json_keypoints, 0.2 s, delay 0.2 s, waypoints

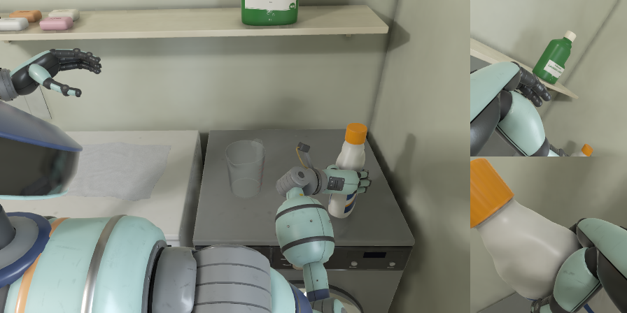R 601 -527 145, 84 -37 -40, -40 -91 0, 56, tips 14 13 124, 21 84 125, 4 83 125, -13 82 121. L 501 77 473, -11 -96 -24, -93 19 -32, 75, tips 15 -1 124, 21 -92 126, 4 -92 125, -12 -92 122. Camera -193 -255 775, 81 4 -59, 3 -100 -3
{"right": {"points": [500.1, -482.7, 193.9, 615.8, -492.3, 145.6, 585.3, -561.4, 145.3], "thumb": [14.0, 13.3, 124.1], "index": [20.5, 84.4, 125.4], "middle": [3.5, 83.1, 125.2], "ring": [-12.8, 82.4, 121.2]}, "left": {"points": [514.8, 192.6, 502.4, 457.1, 85.9, 458.4, 545.6, 68.1, 488.4], "thumb": [15.3, -1.4, 124.5], "index": [21.0, -91.6, 125.6], "middle": [4.1, -91.6, 125.3], "ring": [-12.4, -92.2, 121.6]}}

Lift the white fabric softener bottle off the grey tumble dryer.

{"right": {"points": [473.0, -457.1, 204.5, 585.5, -439.5, 155.9, 578.5, -499.8, 155.8], "thumb": [17.5, 42.4, 118.4], "index": [20.0, 63.7, 122.7], "middle": [4.2, 68.5, 122.1], "ring": [-12.4, 78.7, 120.7]}, "left": {"points": [514.0, 193.0, 502.4, 459.7, 85.5, 459.6, 541.6, 69.1, 487.4], "thumb": [15.3, -7.3, 124.8], "index": [21.0, -90.0, 125.6], "middle": [4.1, -89.1, 125.3], "ring": [-12.5, -89.6, 121.6]}}
